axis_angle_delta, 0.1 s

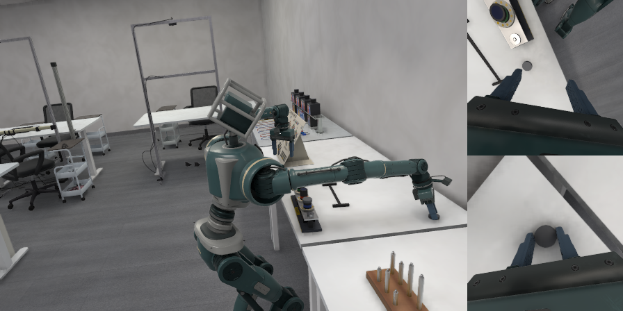R 672 -437 18, 22 -26 -94, -78 -63 -1, 39. L 318 102 212, 0 0 -100, -51 86 0, 80. Base. Camera -459 -1242 747, 34 88 -32, 91 -39 -11

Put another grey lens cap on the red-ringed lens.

right position: 0.0 0.0 0.0; gripper: 2.8
base: 0.0 0.0 0.0
